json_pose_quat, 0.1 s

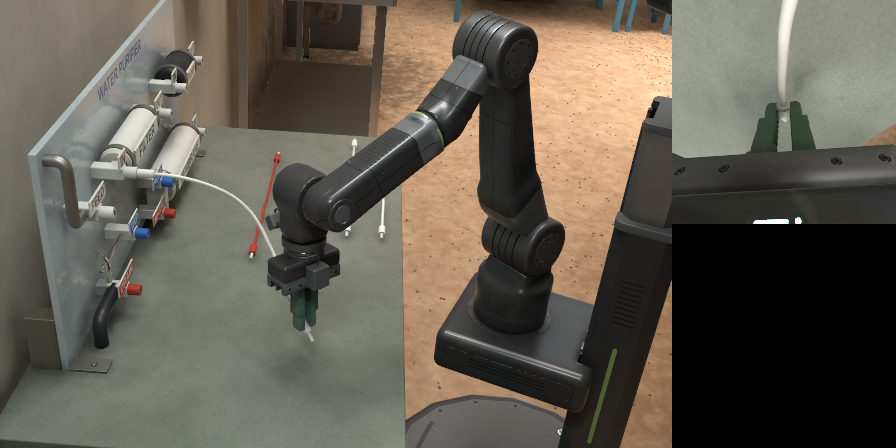R 306 425 66, -8 8 -99, -41 -91 -4, 12. Base. Camera -177 1373 890, 36 -78 -52, -90 -44 5
{"arm": {"position": [0.306, 0.425, 0.066], "rotation": [0.032, -0.977, 0.206, 0.045], "gripper": 0.012}, "base": [0.000, 0.000, 0.000]}

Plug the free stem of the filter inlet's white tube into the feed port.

{"arm": {"position": [0.323, 0.438, 0.088], "rotation": [0.068, -0.935, 0.344, 0.053], "gripper": 0.000}}
